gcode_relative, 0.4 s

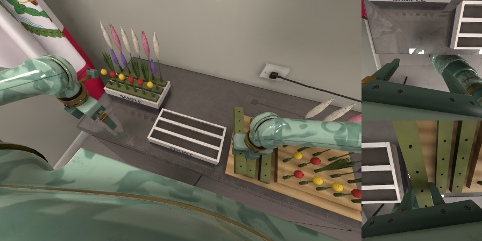R 349 -144 100, 4 0 -100, 16 -99 1, 38. L 276 373 202, 6 -1 -100, -24 -97 0, 110. Base. Camera 114 21 640, 48 16 -86, 31 -95 0

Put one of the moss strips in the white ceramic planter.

T1 G91 G1 X19.1 Y38.9 Z19.8 A-1.1 B-1.7 C15.8 S29.5
